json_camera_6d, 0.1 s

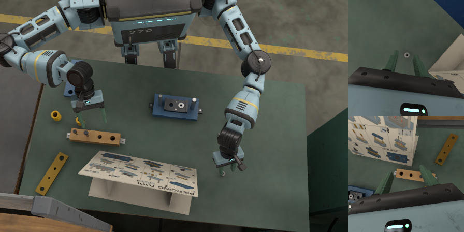R -304 23 1338, 10 81 58, -97 21 -13, 71. L 216 220 1438, 6 66 75, -96 25 -15, 40. Base. Camera 2349, 5 -34 -94
{"right": {"position": [-0.304, 0.023, 1.338], "rotation": [0.227, 0.547, -0.806, -0.969, 0.211, -0.129], "gripper": 0.071}, "left": {"position": [0.216, 0.220, 1.438], "rotation": [0.287, 0.711, -0.642, -0.956, 0.254, -0.146], "gripper": 0.040}, "base": [0.000, 0.000, 0.000]}

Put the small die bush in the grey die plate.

{"right": {"position": [-0.304, 0.023, 1.338], "rotation": [0.227, 0.547, -0.805, -0.969, 0.212, -0.129], "gripper": 0.071}, "left": {"position": [0.213, 0.224, 1.445], "rotation": [0.288, 0.711, -0.642, -0.956, 0.255, -0.146], "gripper": 0.040}, "base": [0.000, 0.000, 0.000]}
